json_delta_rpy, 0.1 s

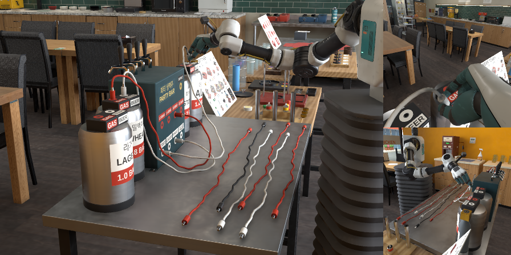R 529 -649 316, 61 -16 -78, 10 -96 28, 3, tips 14 34 124, 16 60 125, 7 45 62, -10 43 56, -22 42 50. Base. Camera 686 1329 630, -8 -95 -30, -100 8 0

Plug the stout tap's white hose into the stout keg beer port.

{"arm": {"position": {"x": 13.9, "y": -2.0, "z": 2.7}, "rotation": {"roll": 4.0, "pitch": -2.2, "yaw": 3.6}, "grip": 0.01, "thumb": {"thumb_x": 0.0, "thumb_y": 1.8, "thumb_z": -0.6}, "index": {"index_x": -0.1, "index_y": -2.0, "index_z": -0.9}}}
